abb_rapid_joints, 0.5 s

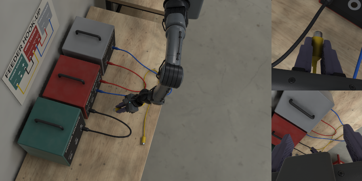R joints 149 -1 -122 85 -50 61 -120, 454 60 552, 2 13 -99, -81 -57 -9, 94. L joints -14 105 -68 115 39 -19 -85, 302 564 114, 71 12 -70, 18 -98 2, 20. Torso joints 559. Base. Camera 205 1256 1913, 1 -41 -91, -100 -6 2
T_ROB_R: MoveAbsJ [149.0,-0.6,-121.5,84.7,-50.5,60.6,-120.4], vmax, fine, tool0;
T_ROB_R: g_MoveTo 94.0;
T_ROB_L: MoveAbsJ [-14.3,104.6,-67.8,115.0,39.3,-19.1,-84.8], vmax, fine, tool0;
T_ROB_L: g_MoveTo 20.0;
Set_torso [558.6];
Set_base [0.0,0.0,0.0];

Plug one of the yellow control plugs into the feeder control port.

T_ROB_L: MoveAbsJ [-11.1,97.6,-52.7,106.7,20.1,-3.9,-98.6], vmax, fine, tool0;
T_ROB_L: g_MoveTo 0.2;
